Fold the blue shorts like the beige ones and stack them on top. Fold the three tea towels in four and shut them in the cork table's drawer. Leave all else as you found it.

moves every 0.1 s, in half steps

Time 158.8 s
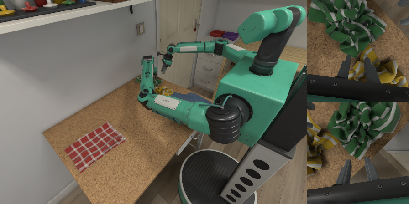C541 R512672544467594492477500597030e622613528 L488672516504594534599500488030e489630404

hold
hold
hold
R499502498500498500500 L499502498
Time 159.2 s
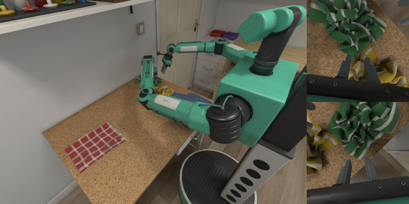C541 R512672543467594492477500597030e622613528 L488672515504594534599500488030e489630404

R499512504500486500500 L492514500500508500500
R497526512500474500497 L482526504502516501500
R496534514500468500500 L480534505502520501500
R496534509500468500500 L484536504500520500497
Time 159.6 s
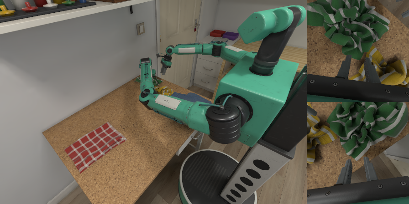C541 R511678546469594485459500591027e619616526 L484678517508594533597500477029e491631406

R498534506500468500500 L491534502500520500500
R499536502502470501500 L494536498502518501500
R499542498502480501500 L498542499502510501500
R497544497 L500546500500504500500
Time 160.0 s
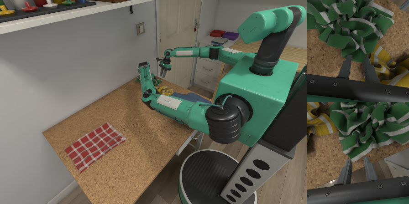C541 R511687547472594480443500582027e614621524 L483687518511594533594500467027e494633408

R497542495 L502540501
R497532495e481512493 L503532503
R494516492 L503516503
R492504492 L503504503
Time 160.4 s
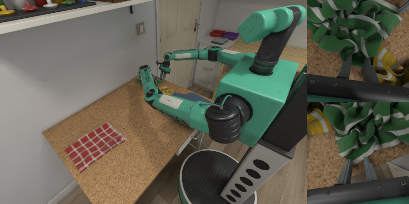C541 R510693546472594481443500582027e612624523 L483693519511594532594500466027e498635410

R489500489 L503498503
R487498488 L505498503
R485498488 L505498505
R485498488 L503498505
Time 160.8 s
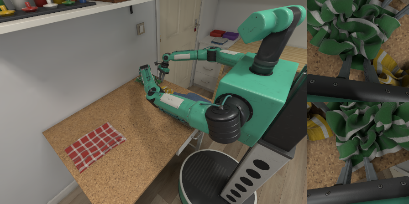C541 R506693544472594481443500582027e609624522 L484693521511594532594500467027e500633412

R490498489 L504498501
R496496493500500500497
R501496496500500500496
hold
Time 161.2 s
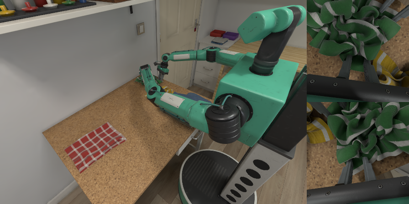C541 R505693543472594480443500582023e608624522 L484693521511594532594500467027e501633413

R501498498500500500503
hold
hold
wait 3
R501496496 L502496494
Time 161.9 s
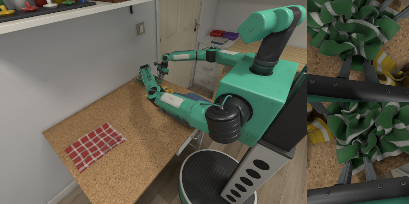C541 R505693543472594480443500582026e608624522 L484693521511594532594500467027e501633413

L502496492
hold
R501498496
hold
hold
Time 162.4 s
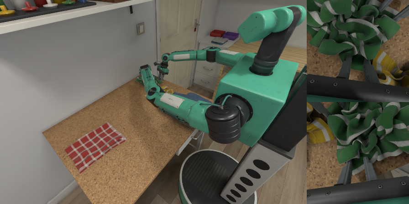C541 R505693543472594480443500582026e608624522 L484693521511594532594500467027e500633412

R501502498 L501500496
R501506496 L501504496
R501508496 L501506496
R501510496 L501506496
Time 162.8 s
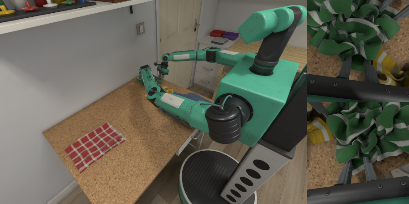C541 R505694543471594481443500582026e608625522 L484694521511594533594501466027e501634413

R501512496 L501506496
hold
hold
R501512496500500500494 L501506496501500498494
hold
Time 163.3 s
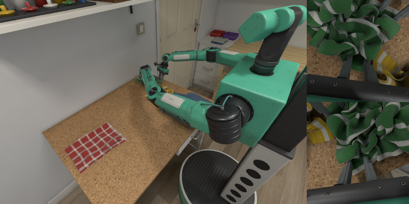C541 R505694543471594480443500582022e608625522 L484694521511594533594501466022e501634413

R501512498501500498490
hold
R501512498500500500504 L501506496498498499495
hold
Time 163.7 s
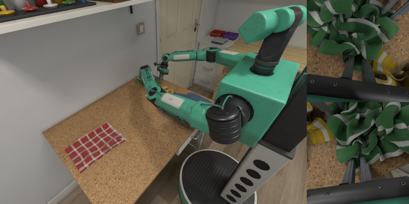C541 R505694543471594480443500582014e608625522 L484694521511594533594501467017e501634413

hold
R501512496501500498500
R501512496501500498495 L503506495499500498494
hold
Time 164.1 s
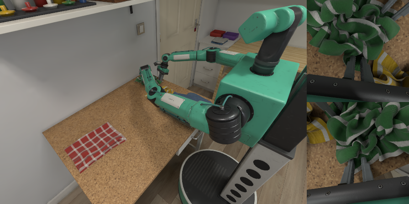C541 R505694543472594480443500582013e607625522 L484694521511594533594501467012e501633413

hold
hold
R501512498500500500493 L502506494500500500494
R501512498500500500493 L503506495500500500494
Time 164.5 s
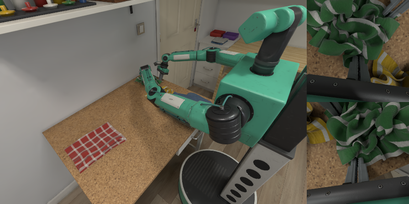C541 R505694543471594480443500582004e608625522 L484694521510594533594501467002e501634413

L501506496499500498495
L501506496499500498500
hold
hold
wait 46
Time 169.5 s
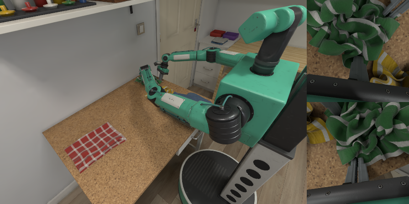C541 R505694543471594480443500582004e608625522 L484694521511594533594501467000e501633413

L479506484500496500500
L457506474500492500500
L445506467498490499500
L447506467498490499500
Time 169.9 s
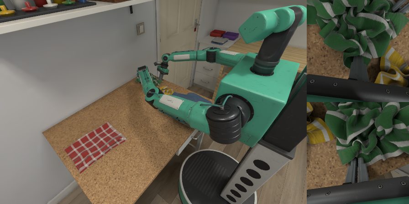C541 R505694543471594480443500582004e608625522 L478694518510594533596501471000e498634410

L450506470500490500500
L454504471500490500500
L460504473498490499500
L465504476498490501500e485494488
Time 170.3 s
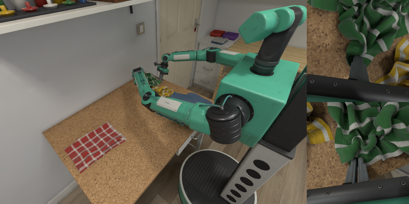C541 R505694543471594480443500582004e608625522 L469694512508594534597500477000e493635406

L473504478499490502500
L476502479500488500512
R503508497 L484498483500488500500
R503502497 L486490484499488502518
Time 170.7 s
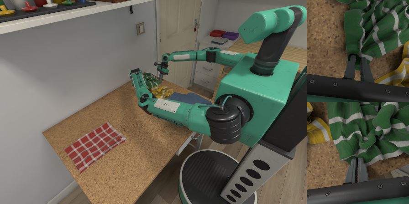C541 R505694543471594480443500582003e608625522 L465694509505594535599500485012e489636401

R501492498501500498495 L492478483499488502500
R501480496 L498466485500486500512
R501468496 L502458484500488500500
R503466497 L504458485500488500500
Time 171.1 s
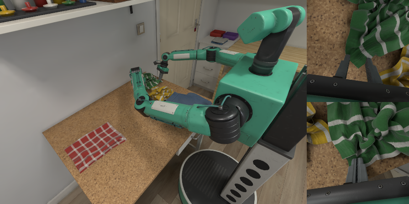C541 R505690543472594480443500582001e608624522 L464688506501594535600501494035e484635397

R501478496 L504472491
hold
hold
hold
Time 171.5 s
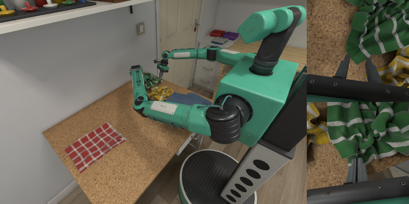C541 R505688543472594480443501582001e609623523 L464685506501594534600500497035e483635396

hold
hold
R507508496502506501500 L502512507500496500500
R512520495502512501500e510504503 L504524516500494500500
R514520495500514500500 L506528516500494500500
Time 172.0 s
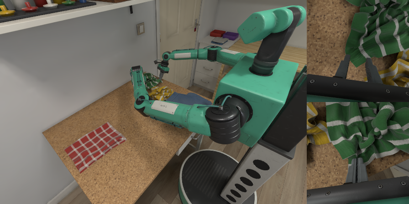C541 R506690542471594482447500585001e611623523 L464687508500594534600500500035e485635398

R509512496500514500511 L504526509500494500500
R505506495 L501524502
R501500496500502500523 L502520501
L501516498
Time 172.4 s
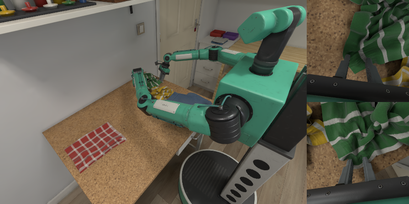C541 R507692542470594484452500588024e613623524 L465693510499594534600500502035e488637400

R501498498500502500505 L501512496
R503494497500510500500 L501508496
R502492499500518500504 L499508496500498500500
R502484501500522500500
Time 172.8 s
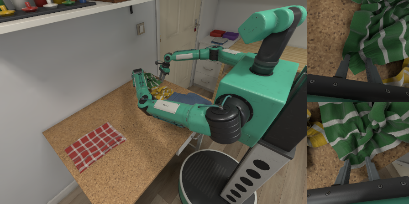C541 R508691542469594486458500591033e614623524 L465694510498594535600501503035e489637400

R502478499500524500503
R504472499500524500500
R507470498500522500500
R504480499
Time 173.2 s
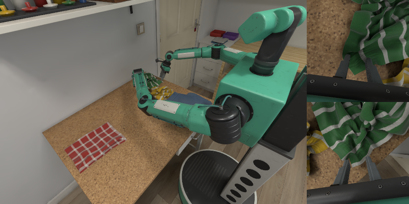C541 R509686543467594491475500597036e618620526 L465694510498594535600501503035e488637400

R501492496500504500500
R499498498
hold
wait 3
R498500499
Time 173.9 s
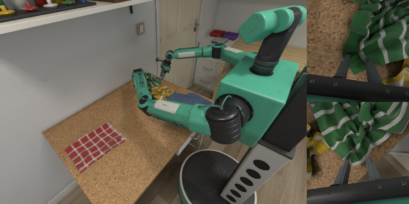C541 R509685543466594492477500597036e618620526 L465694510498594535600501503035e488637400

hold
hold
hold
L501508496500500500494
hold
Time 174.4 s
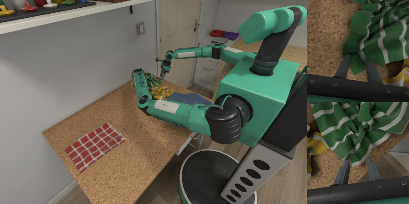C541 R509685543466594492477500597036e618620526 L465694510498594535600501503030e488637400

hold
L501508496499500498500
L501508496499500498493
hold
